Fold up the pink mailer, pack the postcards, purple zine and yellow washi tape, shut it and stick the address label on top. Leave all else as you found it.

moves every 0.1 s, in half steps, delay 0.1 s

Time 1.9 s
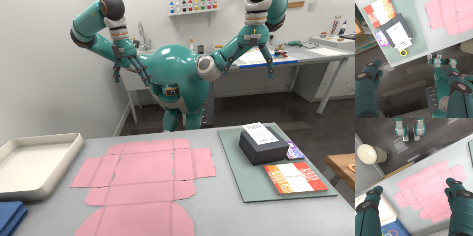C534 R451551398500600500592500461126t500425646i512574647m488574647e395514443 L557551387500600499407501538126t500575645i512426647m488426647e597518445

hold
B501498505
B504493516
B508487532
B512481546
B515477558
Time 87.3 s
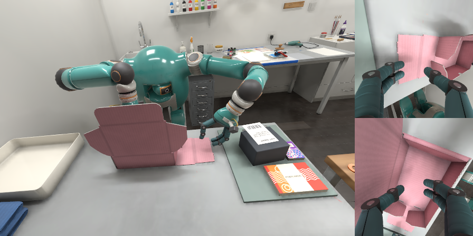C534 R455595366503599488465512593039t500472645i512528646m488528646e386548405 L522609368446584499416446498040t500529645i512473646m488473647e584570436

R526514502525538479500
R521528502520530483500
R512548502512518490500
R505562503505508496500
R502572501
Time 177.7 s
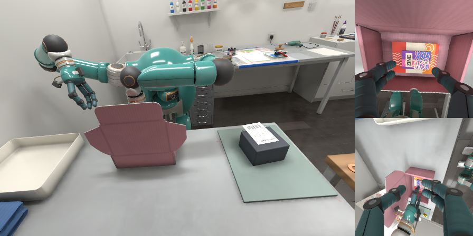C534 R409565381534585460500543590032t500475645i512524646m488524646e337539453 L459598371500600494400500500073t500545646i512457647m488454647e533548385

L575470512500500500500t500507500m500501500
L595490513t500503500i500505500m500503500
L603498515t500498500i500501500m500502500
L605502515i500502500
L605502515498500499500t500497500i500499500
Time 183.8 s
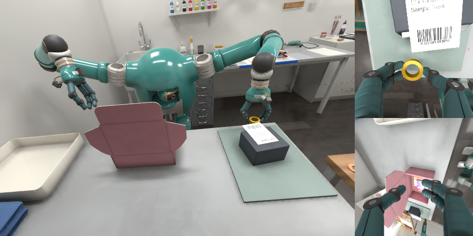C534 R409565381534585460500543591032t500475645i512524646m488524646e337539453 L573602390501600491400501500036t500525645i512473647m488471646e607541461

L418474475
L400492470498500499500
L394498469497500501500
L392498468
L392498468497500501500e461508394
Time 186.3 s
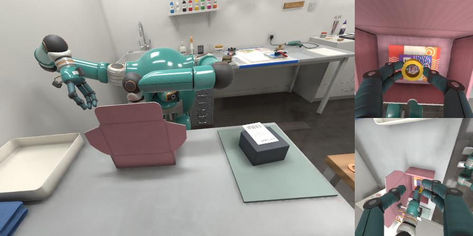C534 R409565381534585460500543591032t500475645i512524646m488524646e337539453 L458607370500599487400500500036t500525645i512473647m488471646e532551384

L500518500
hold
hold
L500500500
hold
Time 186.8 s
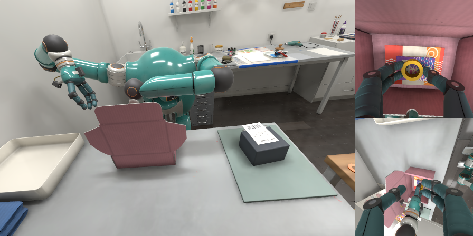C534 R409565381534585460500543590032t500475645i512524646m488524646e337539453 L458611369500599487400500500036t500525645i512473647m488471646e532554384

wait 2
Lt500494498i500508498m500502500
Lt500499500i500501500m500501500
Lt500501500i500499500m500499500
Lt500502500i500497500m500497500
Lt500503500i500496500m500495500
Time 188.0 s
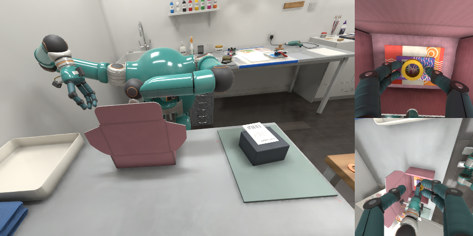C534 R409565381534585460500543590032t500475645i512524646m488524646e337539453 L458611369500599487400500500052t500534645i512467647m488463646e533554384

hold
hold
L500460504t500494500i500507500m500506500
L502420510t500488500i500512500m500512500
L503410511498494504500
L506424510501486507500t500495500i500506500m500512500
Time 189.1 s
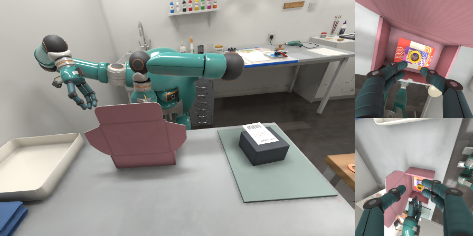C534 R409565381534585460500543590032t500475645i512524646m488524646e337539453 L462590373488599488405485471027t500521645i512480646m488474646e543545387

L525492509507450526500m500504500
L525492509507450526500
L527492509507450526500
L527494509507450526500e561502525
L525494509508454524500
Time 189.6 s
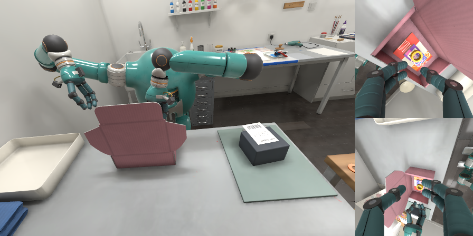C534 R409565381534585460500543590032t500475645i512524646m488524646e337539453 L469588375470594484436467431026t500522645i512479646m488479646e560548391

L515496506506472514500
L504500500502490505500
L498500499
hold
B499500500
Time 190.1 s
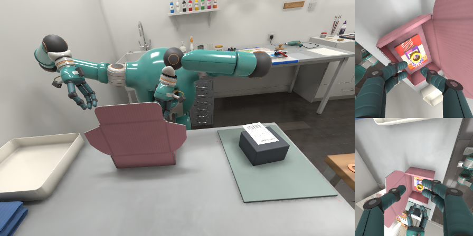C534 R408565381534585460500543590032t500475645i512524646m488524646e337539453 L472587376463591479457464417026t500522645i512479646m488479646e567548394

B490500498
B475500494
B461500490
B455500489
B460500490
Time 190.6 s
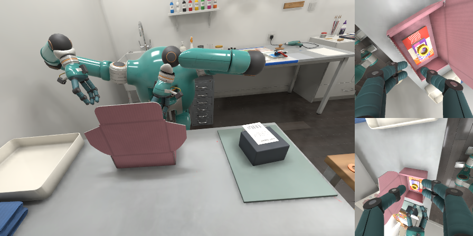C534 R406565395534585460501542591032t500475645i512524646m488524646e336539465 L469587388463591480455464418026t500522645i512479646m488479646e565548402

B473500493
hold
hold
hold
hold
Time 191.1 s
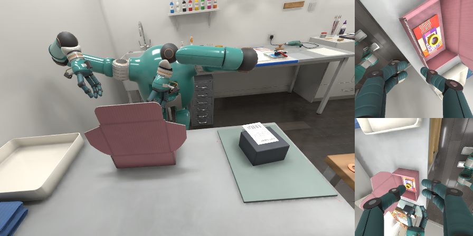C534 R404566404533585459503542591032t500475645i512524646m488524646e335539480 L467587397462591481454464419026t500522645i512479646m488479646e563548412

hold
hold
hold
R523482465t500501500i500499500m500499500 L505514482514482512500
R548462430t500502500 L510528467527464526500
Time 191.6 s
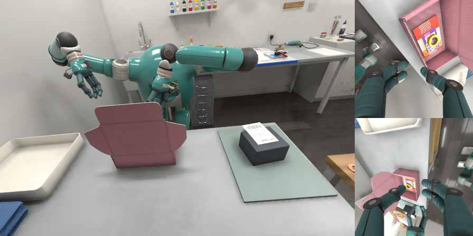C534 R404565404533585459503543590032t500475645i512524646m488524646e335539480 L467587397462590481455464418026t500522645i512479646m488479646e563548412

R561458414t500506499i500496499m500496499 L515536458532458530500
R558456415t500501500i500499500m500499500 L513536462531458527500t500497500i500504500m500504500
R556454419t500504499i500496499m500496499e559496384 L505536473525466522500t500496500
R555456421t500498501i500501501m500500501 L499538481518474516500i500504500m500504500
R556458419 L490542488511484510500t500500501i500501500m500501500
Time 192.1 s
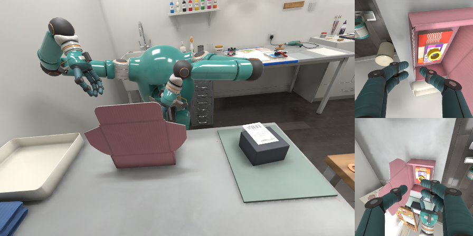C534 R421551380533585460503542591025t500479645i512521646m488521646e349541438 L469598388446583488497484401020t500519645i512482646m488482646e572561415

R558460420 L481544492504494505500t500496499i500504499m500504499
R561462422498502504500i500501500 L477546497t500498500i500501500m500501500
R564466425500504509500 L478542500t500496498i500503499m500503499
R576478433501506519500 L488528501t500498501i500502501m500502501
R585490441503508529500 Lt500497501i500504501m500504501
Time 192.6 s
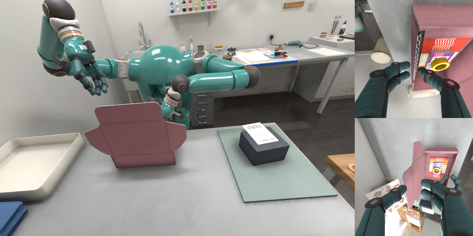C534 R436542360528587460502541591029t500477646i512522647m488522647e368536422 L465608387444582489500486401014t500516644i512485646m488485646e569566413

R593500447506512535500
R591506455507512538500e661452481 Lt500496500i500505500m500505500
R560504473502508526500e610466497 Lt500495500i500506500m500506500
R521500491e540486501 Lt500495500i500506500m500506500
Lt500495500i500501500m500506500
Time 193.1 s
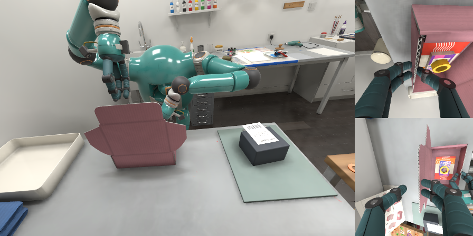C534 R456543349500593464499536593029t500477646i512523647m488522647e406525413 L465609387444582489500486401002t500510646i512490647m488491647e569567413

Lt500495500
R500500500500500500500 L500500500t500493497i500507497m500505497
Lt500486493i500514494m500511494
R499508502t500506500i500495500m500494500 Lt500480488i500519491m500517491
R499522502
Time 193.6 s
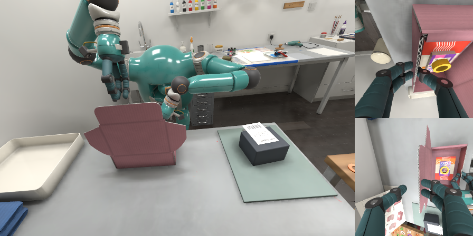C534 R456544350500593464500536593027t500477646i512522647m488522647e405525413 L465609387444582489500486401000t500508645i512492647m488494647e569567413

R499532502i500495500 Lt500480489i500518492m500517492
R499534502t500503499i500498499m500497499
R499534502t500501500i500498500m500499500
R501536503
R499528502t500499500
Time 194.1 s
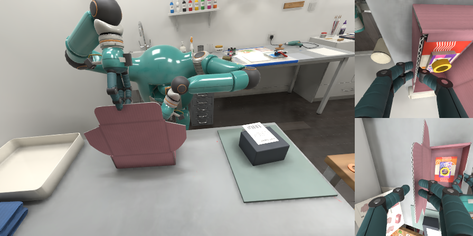C534 R456552350500593464500536593017t500483645i512517646m488516647e401529411 L465609387444582489500486401000t500508645i512493647m488494647e569567413

R500514500
hold
hold
Rt500505500i500495500m500494500
hold
Ri500495500
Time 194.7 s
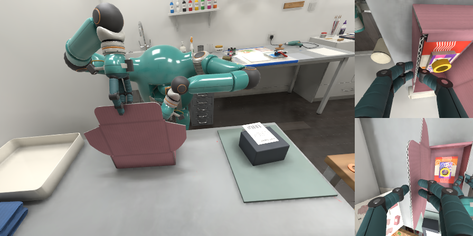C534 R456555350500593464500536593014t500484645i512515647m488514647e400531411 L464609387444582489500486401000t500508645i512493647m488494647e569567413

Rt500505500i500495500m500494500
Rt500505500i500495500m500494500
Rt500505500i500495500m500494500
Rt500500499i500495500m500499499
Rt500504498i500497499m500495498
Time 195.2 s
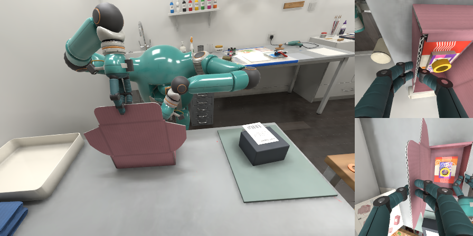C534 R456554350500593464500536593003t500488646i512508647m488508647e400531411 L464609387444582489500486401000t500508645i512493647m488494647e569567413

Rt500512494i500492496m500490495
Rt500520490i500487493m500484493
Rt500522489i500485492m500483492
hold
R499498502491500500500t500520489
R498500504478500500500
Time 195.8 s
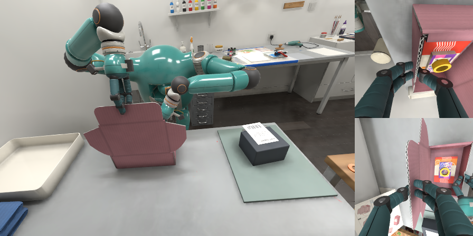C534 R456555350500593464500536593000t500491645i512507646m488507647e400531411 L464609387444582489500486401000t500508645i512493647m488494647e569567413

R499502506466500500500
R498502508463500501500
R500502509464500499500
R500504509462500498500
R499504511462500498500
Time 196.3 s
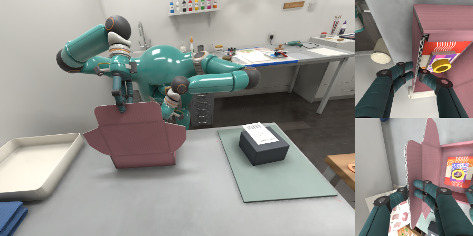C534 R456555351500580440499560580000t500490645i512507646m488507647e389532413 L464609387444582489500486401000t500508645i512493647m488494647e569567413

R499504511462500498500
R501504512462500500500
R500506513462500500500
R500506513462500500500
R498508512462500500500e490508502
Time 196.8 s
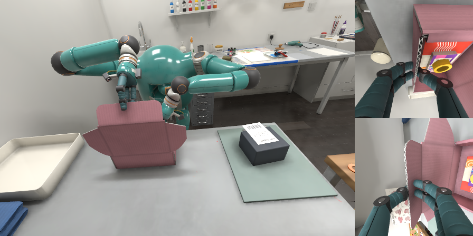C534 R456556354501555417499583555000t500490646i512507646m488507647e382535414 L465609387444582489500486401000t500508645i512493647m488494647e569567413

R500510513462500500500
R499510515462500500500
R499514515462502498500
R499516515465502498500
R501520516473500499500
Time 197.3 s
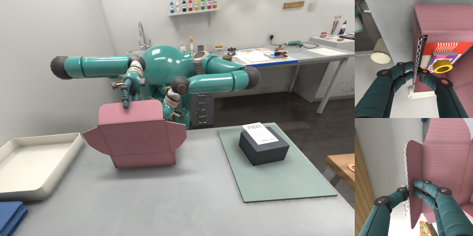C534 R456559359501522402500598522000t500490646i512507646m488507647e381541413 L464609387444582489500486401000t500508645i512493647m488494647e569567413

R500526518481500501500
R500530513487500500500e509516491
R498536508491500500500e515496497 Lt500479488i500516492m500515492
R501542503493500501500t500522488i500488494m500486493e529462501
R499542497493502501500e544430507
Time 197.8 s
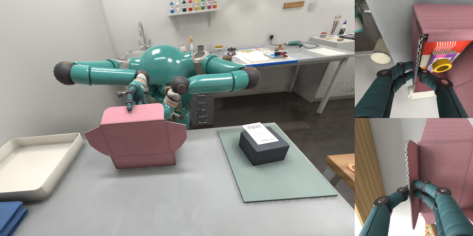C534 R456566363502507400500600507000t500491645i512506645m488506646e384540411 L464609387444582489500486401000t500508645i512493647m488494646e569567413

R499538493493502501500t500519489e560422511
R499536488493500501500e566432512
R498528487496500500500e560450511
R497516492t500517491i500485493m500484492e533476506
R498510495502502501500
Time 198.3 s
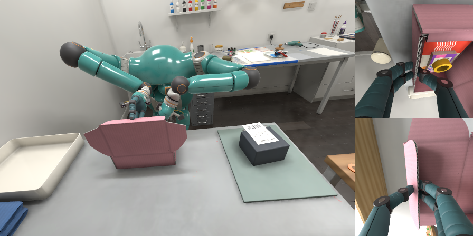C534 R456573361502499400501600499000t500493643i512507646m488507647e398525414 L464609387444582489500486401000t500508645i512493647m488494646e569567413

hold
hold
hold
R498484504512502502500t500509496i500491496m500490496 L500498500t500488494i500509496m500509496
R497462510522500500500t500501500i500499500m500499500 L501496498t500499500i500501500m500501500
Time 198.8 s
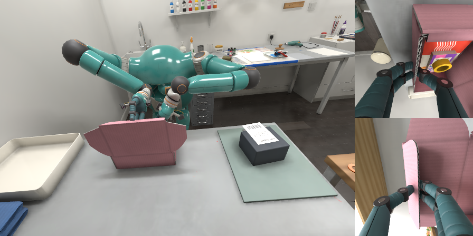C534 R456573361501500400500600500000t500493643i512507647m488507647e397524415 L464609387444582489500486401000t500508645i512493647m488494646e569567413

R493452517531498501500t500499500i500501500m500501500 Lt500501500i500499500m500499500
R492456520539494498500t500498500i500503500m500503500e424470546 L504492497
R490458524549490496500t500497499i500504499m500504499e406498541 L513474498t500501499i500499499m500499499
R487460525555488495500t500493500i500509500m500510499e406514537 L526454498t500502499i500498499m500498499
R478464525556488493500t500486501i500513500m500514499e417522533 L548440494t500511499i500489499m500488499
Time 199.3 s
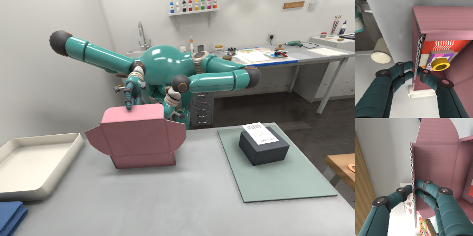C534 R455563366505531405501595531003t500490644i512510647m488510647e382518424 L466606387444582489500486401002t500510646i512491647m488492647e570566414

R467474524554488492500m500511500e428528530 L573440486t500514500i500484499m500484500
R446490521552490487500t500493501i500507500e425536535 L588448478t500511500i500487500m500487500
R423504518550494483500 L595458473i500494500
R405514518547498479500t500499500 L596462471m500498500e551478549
R400520515545498479500 L595462469500498500500
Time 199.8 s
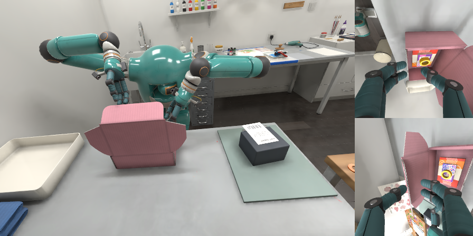C534 R440558373521572434507566575028t500477645i512522647m488522647e355528438 L488590381444582488500486401029t500524645i512477646m488478646e586557426

R403526508544498480500t500499500 L585464459504494497500
R411528498542500479500 L569468446507492495500
R425530479541502483500 L545472427511484492500
R441536458539504486500 L524478411515478488500
R459542436535504489500 L508482398517474484500
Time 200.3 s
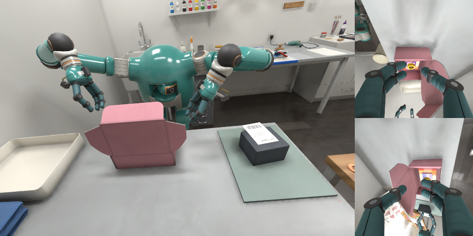C534 R416565372537587466516530594029t500476645i512523647m488522647e347536444 L507581366449585489509492401029t500524645i512477646m488478646e583554424

R473544418533506493500 L499484398516472486500
R481544411530506495500 L498490436510480489500
R485542413528506494500
R489526443518506496500 L501500498
R496510478e521500482
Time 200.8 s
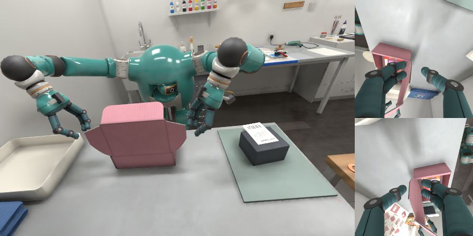C534 R410577351543590491522499598029t500476645i512523647m488522647e361541425 L508579350458590490524501403029t500524645i512477646m488478646e570551415

R497500496
hold
hold
hold
hold
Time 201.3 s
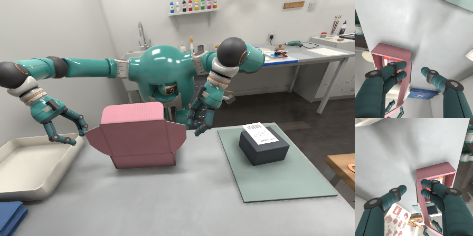C534 R409578350543590491523499597029t500476645i512523647m488522647e361540425 L508579350458590490524500403029t500524645i512477646m488478646e570551415

L499502497
hold
hold
hold
R515508501t500504500i500495500m500495500 L484508501502498501500t500495500i500504500m500504500
R531516501 L469516499
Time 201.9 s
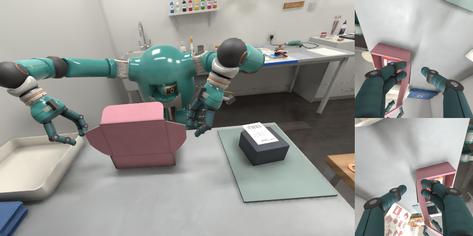C534 R410578350543590491523499597029t500476645i512523647m488522647e361540425 L507579349458590490525501403029t500524645i512477646m488478646e570551415

R538520500i500495500 L462522498502498501500m500504500
R539518498t500501500i500499500m500499500 L462520498t500499500i500501500m500501500
R538518500t500505499i500496499m500496499 L462518498500496500500t500496498i500503499m500503499
R536516501t500501500i500499500m500499500 L467516498500496500500t500499500i500501500m500501500
R522510500t500504499i500496499m500496499 L478512500t500495498i500503499m500503499
